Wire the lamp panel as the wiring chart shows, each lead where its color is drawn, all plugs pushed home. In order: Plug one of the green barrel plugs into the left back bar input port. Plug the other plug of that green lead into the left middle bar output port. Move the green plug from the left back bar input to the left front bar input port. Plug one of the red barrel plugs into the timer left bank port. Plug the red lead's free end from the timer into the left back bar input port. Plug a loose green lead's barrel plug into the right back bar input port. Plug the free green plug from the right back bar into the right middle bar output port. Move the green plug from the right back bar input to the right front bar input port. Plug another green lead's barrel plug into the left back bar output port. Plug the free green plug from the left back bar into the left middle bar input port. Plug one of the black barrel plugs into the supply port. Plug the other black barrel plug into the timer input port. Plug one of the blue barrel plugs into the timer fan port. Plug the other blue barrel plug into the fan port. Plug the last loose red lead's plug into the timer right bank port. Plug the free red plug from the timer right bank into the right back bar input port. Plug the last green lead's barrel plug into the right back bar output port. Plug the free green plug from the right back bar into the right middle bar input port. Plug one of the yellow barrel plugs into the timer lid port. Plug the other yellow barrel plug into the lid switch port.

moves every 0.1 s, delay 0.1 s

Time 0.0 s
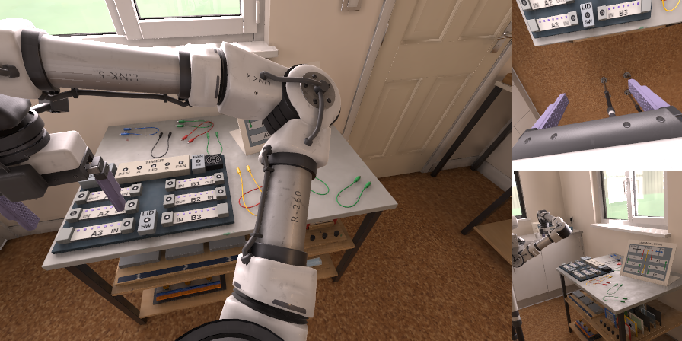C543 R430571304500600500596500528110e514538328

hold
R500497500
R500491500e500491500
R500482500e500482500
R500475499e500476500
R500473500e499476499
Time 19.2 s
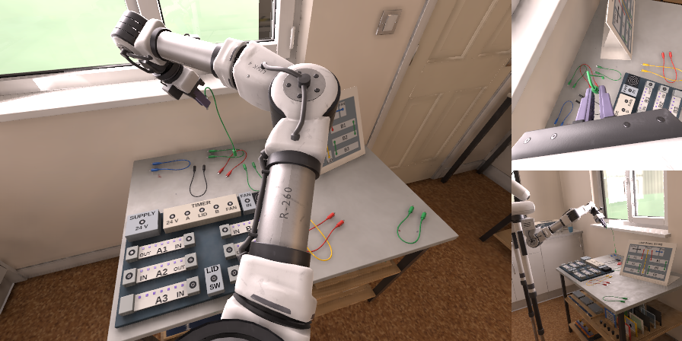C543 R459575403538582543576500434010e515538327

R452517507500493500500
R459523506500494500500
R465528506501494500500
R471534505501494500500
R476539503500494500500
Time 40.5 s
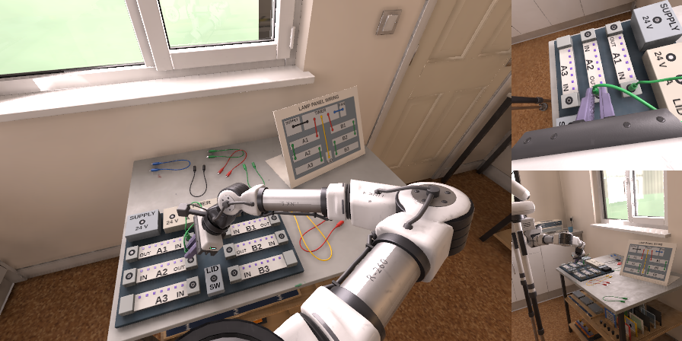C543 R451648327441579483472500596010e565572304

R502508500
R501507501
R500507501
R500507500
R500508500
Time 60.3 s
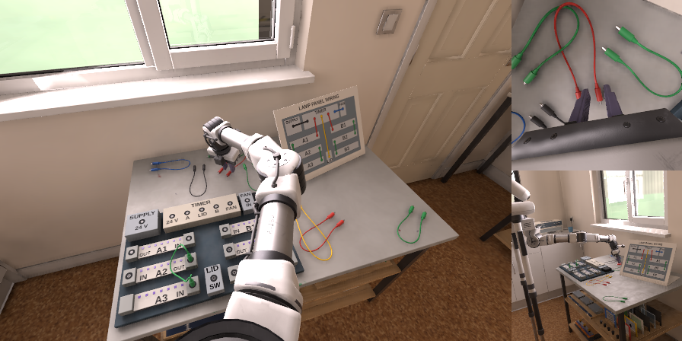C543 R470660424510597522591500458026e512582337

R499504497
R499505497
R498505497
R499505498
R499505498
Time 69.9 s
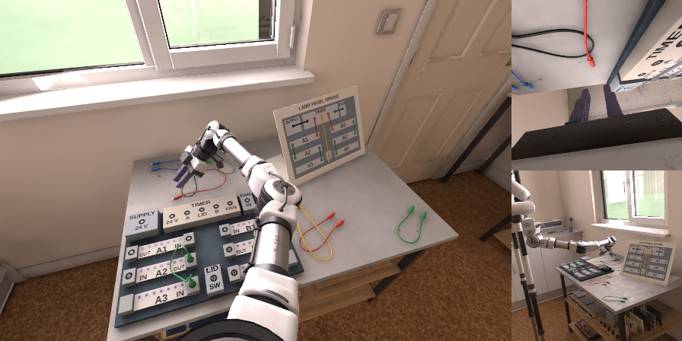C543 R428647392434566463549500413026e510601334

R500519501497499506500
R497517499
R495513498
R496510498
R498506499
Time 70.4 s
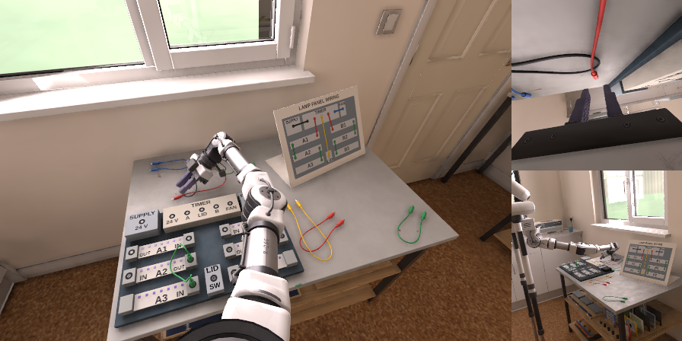C543 R428655392430558459551500414026e503606334

hold
hold
hold
R500501499
R498502499
R497504498
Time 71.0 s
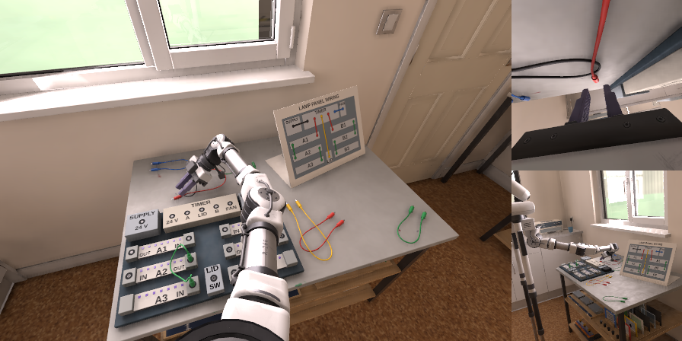C543 R427657392430559459551500414026e502607333

R497504498499500501500
R498505498
R497504498
R496504498500500501500
R497504497
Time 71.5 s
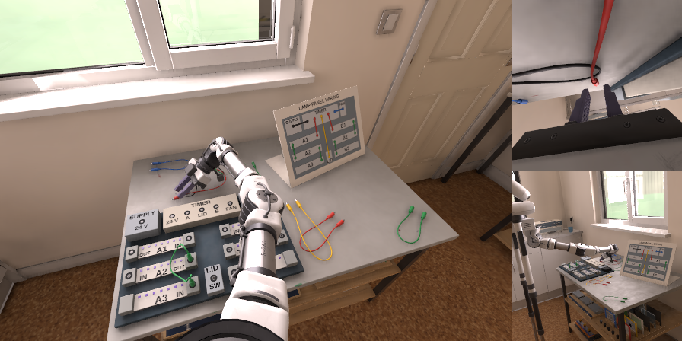C543 R425659391429558459550500414026e501608333

R497505498
R498505499
R498505499
R499506499
R499506499
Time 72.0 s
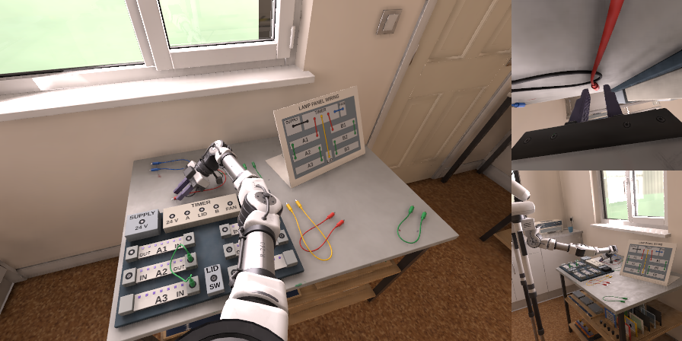C543 R424662390429557459550500414026e501609333

R499506500
R500504500
R500500500
hold
hold
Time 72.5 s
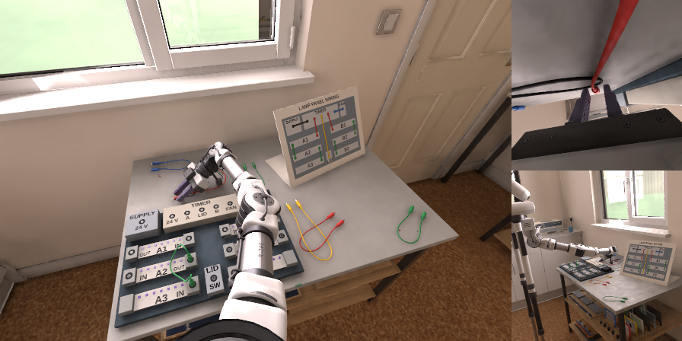C543 R424663390429557459550500414026e500610332

hold
hold
hold
R500500500500500500474
hold
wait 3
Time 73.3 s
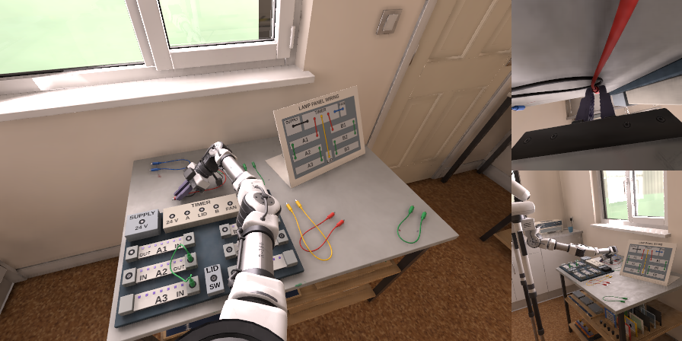C543 R424663390429557459550500414011e500610332

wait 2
R500496500
R501491501500499499500
R503484503502499496500
R505478505504498493500
R509470509507497489500
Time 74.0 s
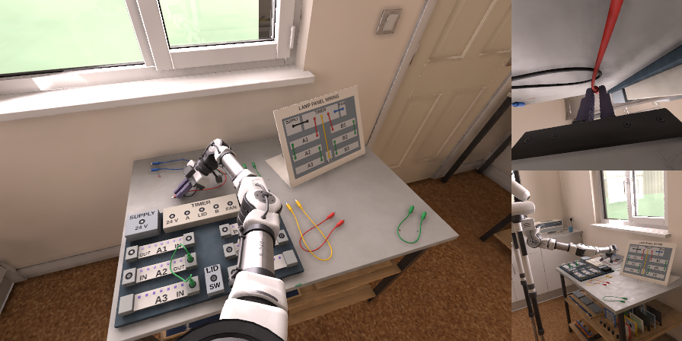C543 R424660390431559459551500414011e501608333

R511464512509495486500
R514461515512494482500
R516460517514493479500
R518459519516493478500
R518459520516493478500
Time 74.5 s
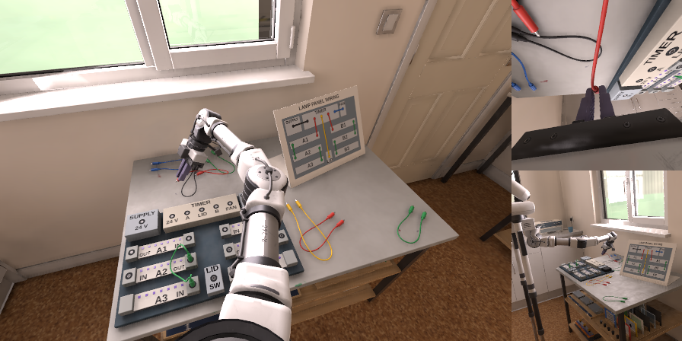C543 R431642397453582466559500419011e503590337

R517458520517493479500
R517458520517493479500
R518457521518493480500
R518456521518493480500
R518455522519493481500
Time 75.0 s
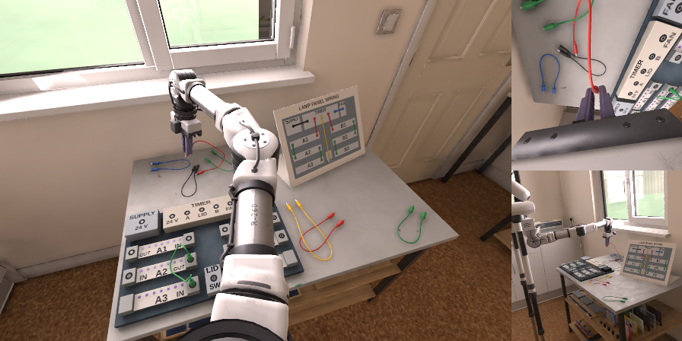C543 R440620407490599491568500427011e498568339

R517455522520493481500
R517455522520493481500
R516454522520493482500
R514458520519494485500
R512464517516495487500
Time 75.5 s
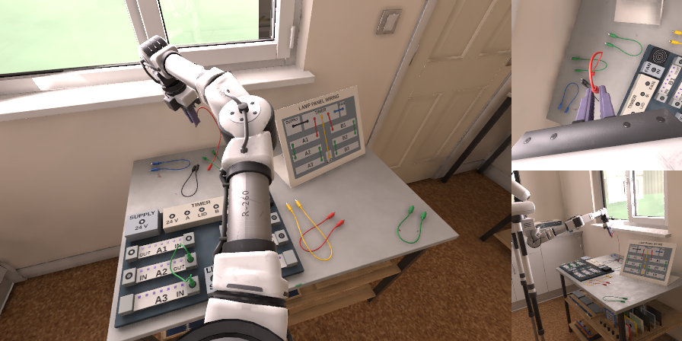C543 R448599417519596522576500435011e495551335

R509473513512496490500
R506480509509497493500
R504489505506498496500
R502496502
hold
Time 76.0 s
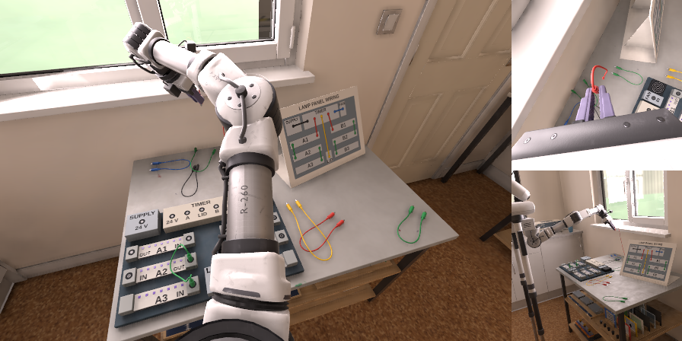C543 R453584424533582546581500441011e496544333

hold
hold
hold
hold
hold
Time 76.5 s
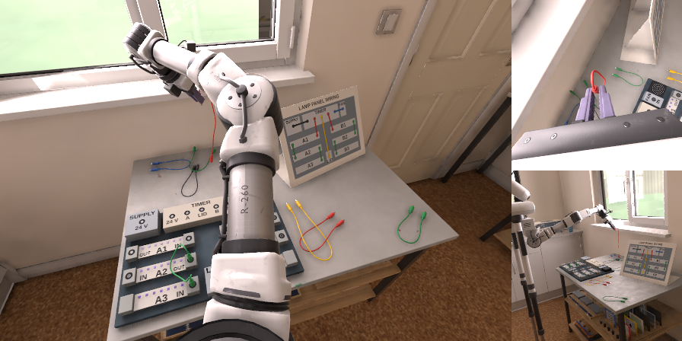C543 R453584425533582547581500442011e497544333

hold
hold
hold
hold
hold
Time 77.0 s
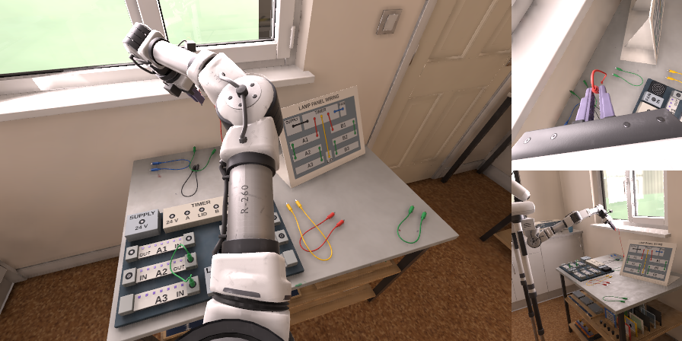C543 R453584425533582547581500441011e497544333

hold
hold
hold
hold
hold
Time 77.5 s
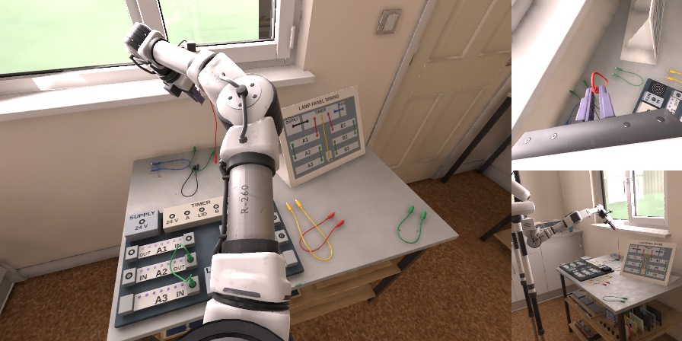C543 R453584425533582547581500441011e497544333

hold
hold
hold
hold
hold
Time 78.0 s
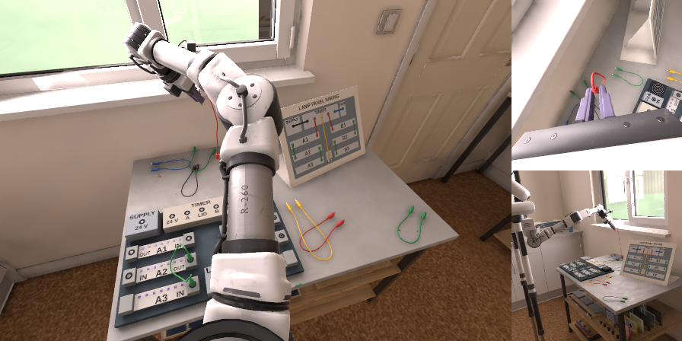C543 R453584425533582547581500441011e497544333

hold
hold
hold
hold
hold
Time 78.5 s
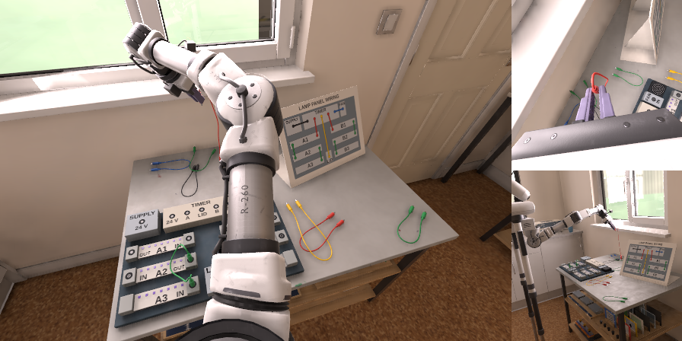C543 R453584425533582547581500441011e497544333

hold
hold
hold
hold
hold
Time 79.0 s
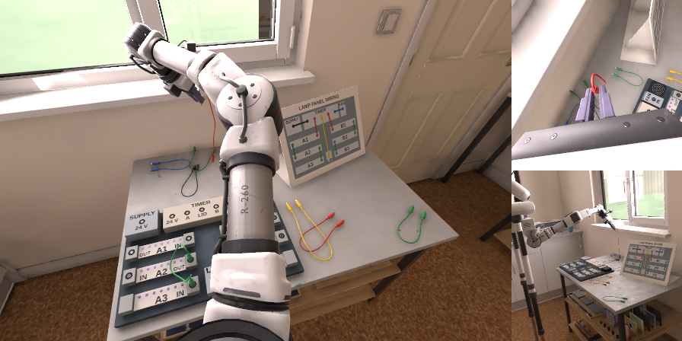C543 R453584425533582547581500441011e497544333

hold
hold
hold
hold
hold
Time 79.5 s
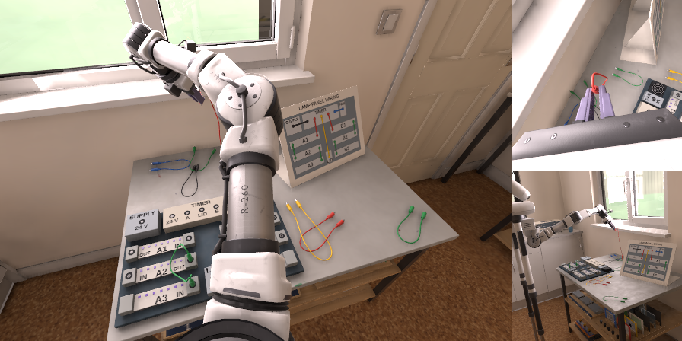C543 R453584425533582547581500441011e497544333

hold
hold
hold
hold
hold
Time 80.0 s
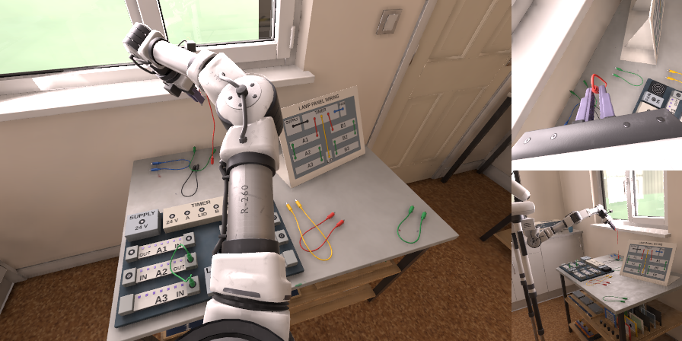C543 R453584425533582547581500441011e497544333

hold
hold
hold
hold
R495500498500499500500
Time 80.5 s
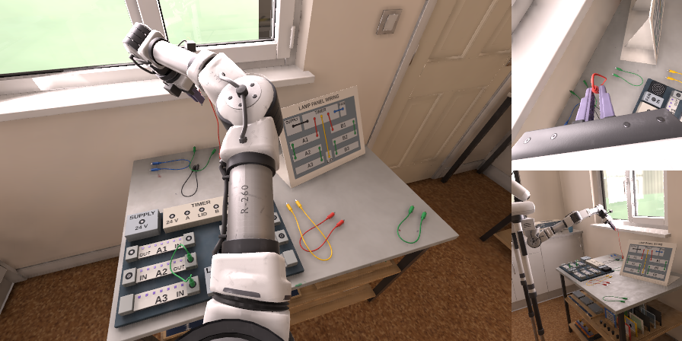C543 R453584425533582547581500441011e497544333

R489500495500497500500
R481500492500495500500
R476500490500494500500
R470500488500493500500
R464501486500491500500
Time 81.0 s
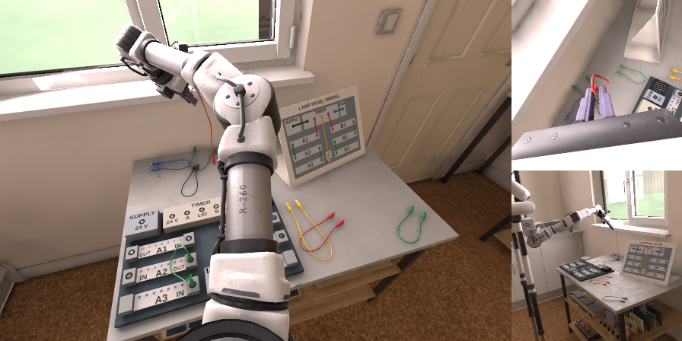C543 R446584422531582548584500446011e495543333

R457501482500489500500
R451502480500488501500e486508503
R448505479500486501500e484511504
R448511479500485500500e483510503
R451515480500485500500
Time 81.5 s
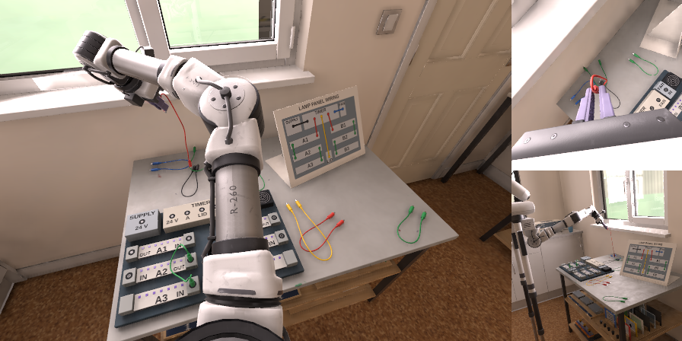C543 R424585412520582553593501464011e489545333

R455519481500485500500
R462523485500487500500
R468524487500488500500
R475522490500489501500
R482522491500490501500
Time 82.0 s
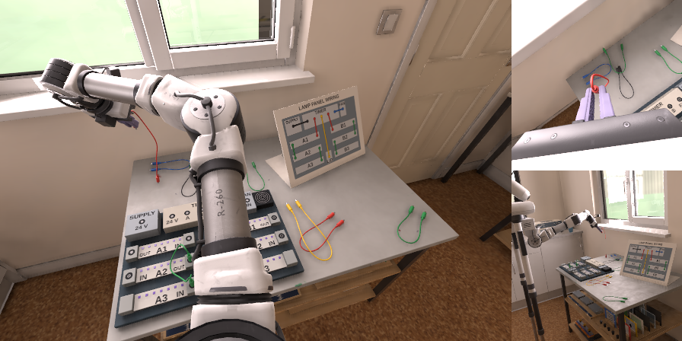C543 R402595404507582557599500488011e481550334

R493526491500493500500
R504530489500494500500
R514533485500495500500
R522532480
R530532475
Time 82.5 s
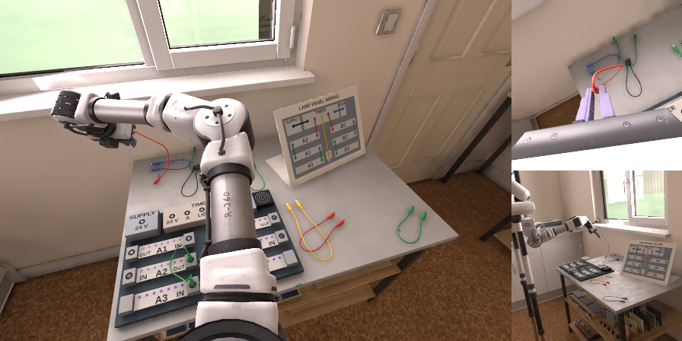C543 R400609398499582558600500501011e487555336

R536532471
R539532469e541508499
R539531469
R539532469
R538532470
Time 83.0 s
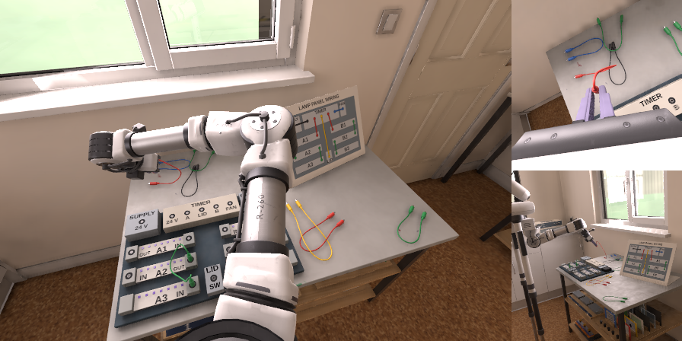C543 R416623385498582558600501502011e507558336

R536530471
R534528473
R529524476500499500500
R523519481
R516513487
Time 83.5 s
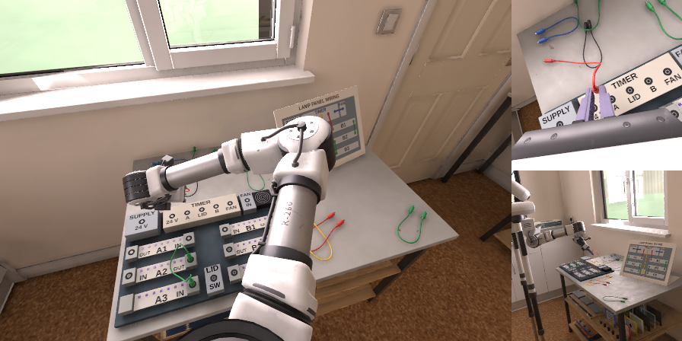C543 R436640369498582558600501502011e522561333

R510508492
R505505496
hold
R500500500
hold
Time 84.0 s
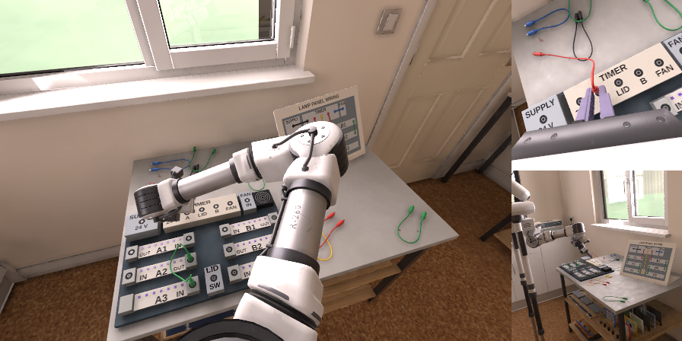C543 R441644365498582558600500502011e526563332

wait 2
R500503500
R500506500
R500507499
R500507499
R501506499
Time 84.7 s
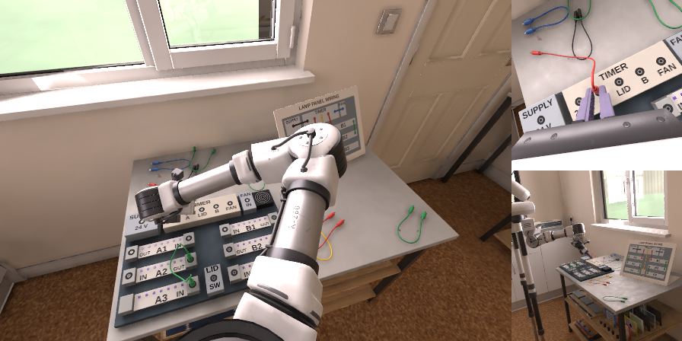C543 R441646365498582558600500502011e526564332

R501506500
R500506501
R500507500
R500508500
R500509500e500509501
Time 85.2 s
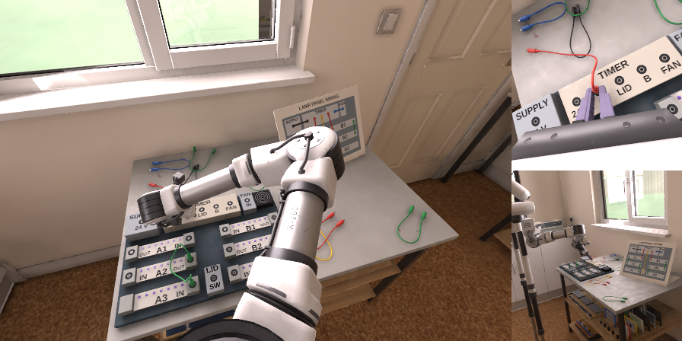C543 R441649365498581558600500502011e526566333

R500511500
R500512500
hold
hold
hold
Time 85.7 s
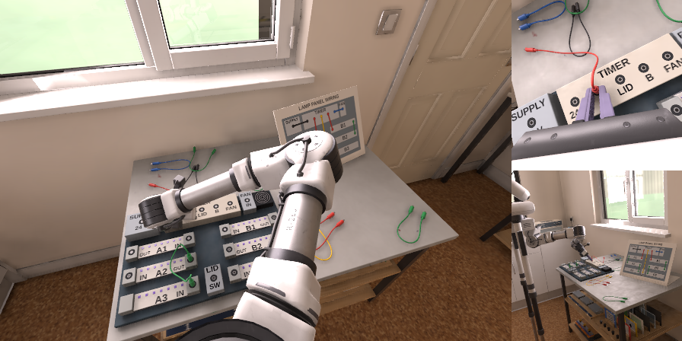C543 R441651365498581559600500502011e525568333

R500504500
R500501500
R500500500
R500498500
hold
hold
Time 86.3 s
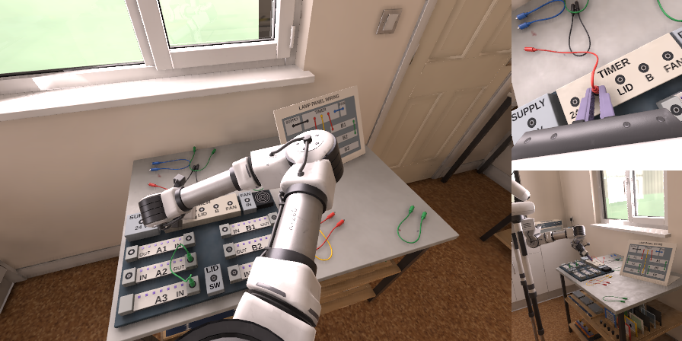C543 R441651365498581558600500502011e525568333

R500500500
hold
hold
hold
R500500500500500500515
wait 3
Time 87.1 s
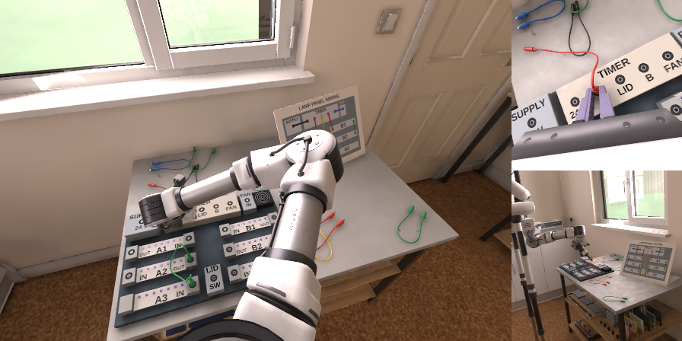C543 R441651365498582558600500502018e525568333

hold
hold
R500498499
R500494496
R500489493499501500500
R500485492498503500500
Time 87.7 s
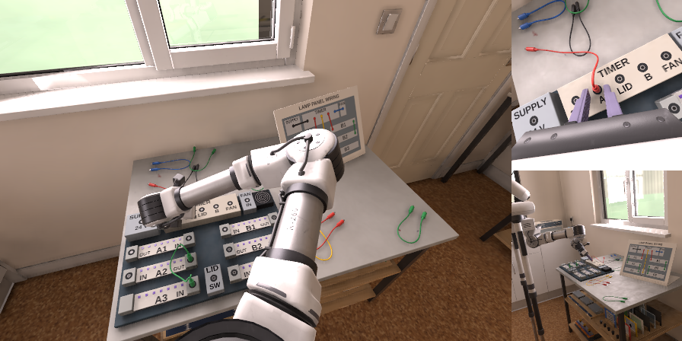C543 R441650364498582558600500502026e526567333

R500483492497505500500
R498480493495508500500
R497478495492513500500
R495479499489517501500
R494481503486520502500
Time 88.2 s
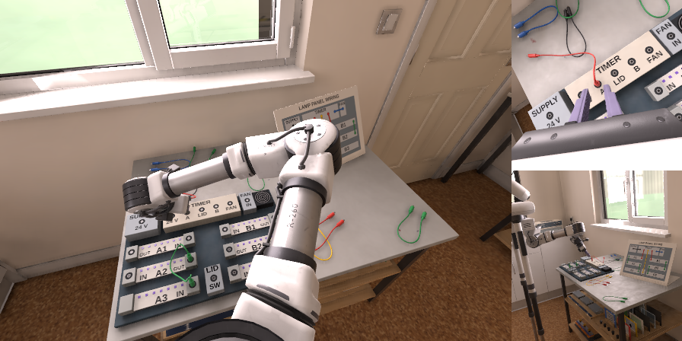C543 R440640361506587549599500487026e524562333

R493482506485523504500
R491484508485525506500
R490486510485525507500
R489489512486525508500
R487492513487525509500
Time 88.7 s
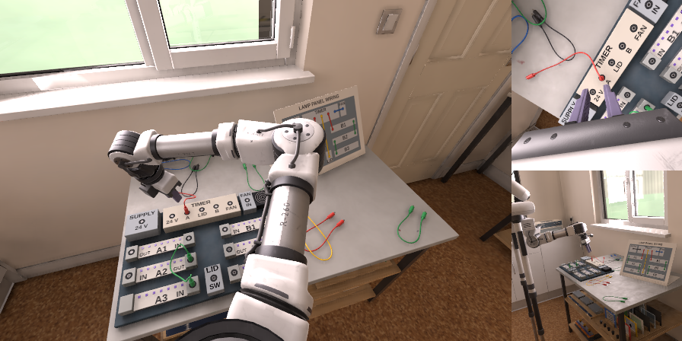C543 R436631365512597520585500448026e518563335

R486495514487525511500
R485497517488525512500
R484500518490525513500e495520503
R483501519492525514500e498522502
R483501519493525515500e501521501
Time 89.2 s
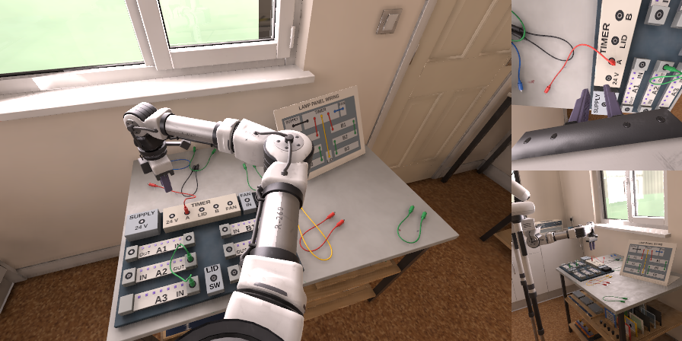C543 R428629373495600497554500416026e514570337

R484502520494525515500e503517500
R484506519495525515500
R484509519496525516500
R485510519498525517500
R487513518500525517500
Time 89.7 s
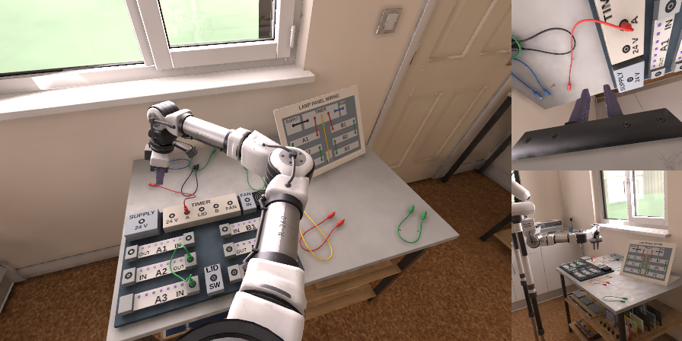C543 R420631383466594495512499401026e515580336

R487515518501525517500
R487516518502524516500
R487516518503522514500
R486516518504518511500
R486518518504514509500
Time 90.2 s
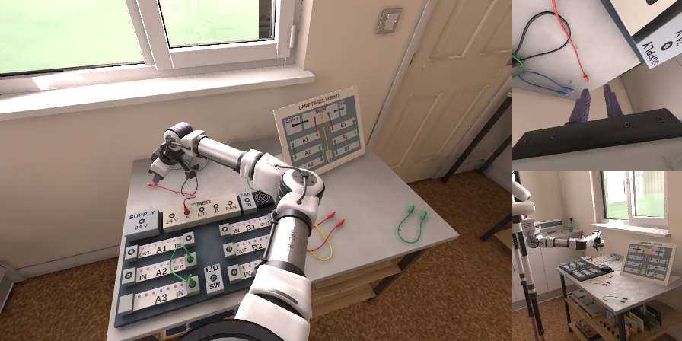C543 R413639392445582516470499405026e522592333

R485519517503510506500
R485519516502506504500
R485517513
R489514511
R491510508
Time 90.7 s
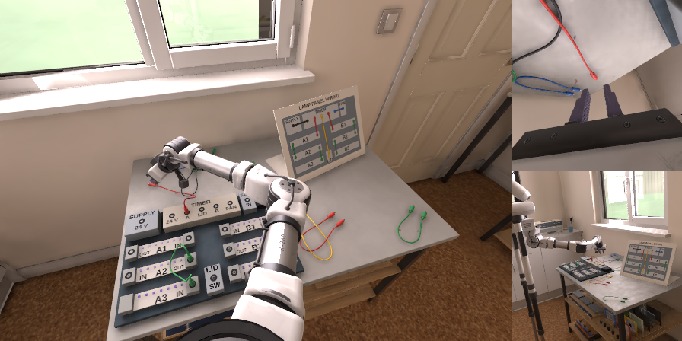C543 R405648400441576526459499409026e516599333

R494506505
R497503502
hold
hold
hold
R497499503502497504500
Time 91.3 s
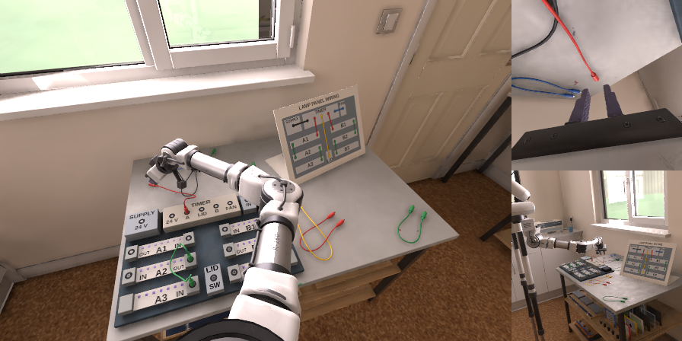C543 R403651402441576526459499409026e512600334

R494499505504493509500
R492504506505491512500
R492510506505491512500
R494514504503494508500
R497514502
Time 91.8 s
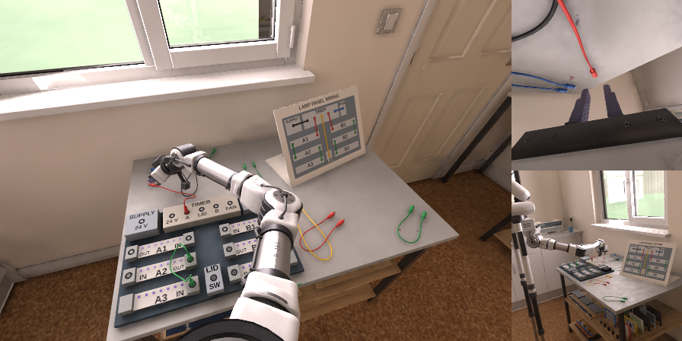C543 R401652404428565523469500405026e512608331

R498509501501499501500
hold
hold
hold
R500501500
R498502500499500500500
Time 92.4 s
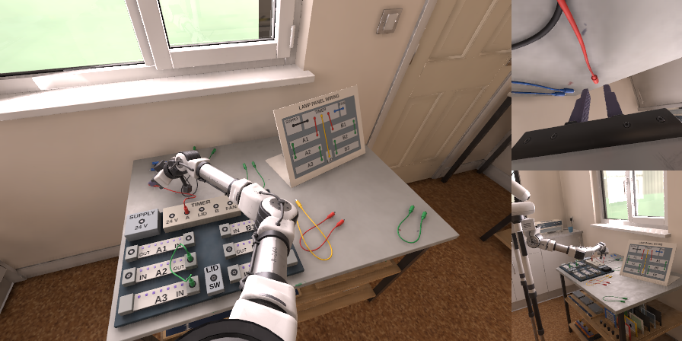C543 R400656405425563522472500404026e510612330

R496504501
R496504501
R496505501
R496504501
R496504501
